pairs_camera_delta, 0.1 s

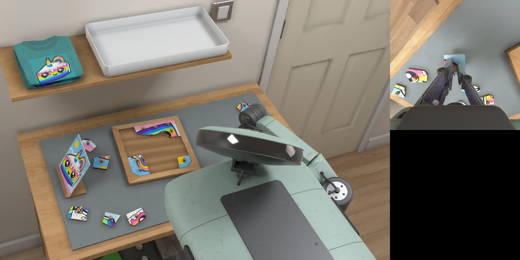R 165 128 1852, -9 70 71, -95 -27 15, 9. Base. Camera 1463, 9 -70 -71

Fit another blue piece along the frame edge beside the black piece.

position x=-42 y=-21 z=+15 rotation rx=+2.1 ry=-15.7 rz=-16.0 grip=-3
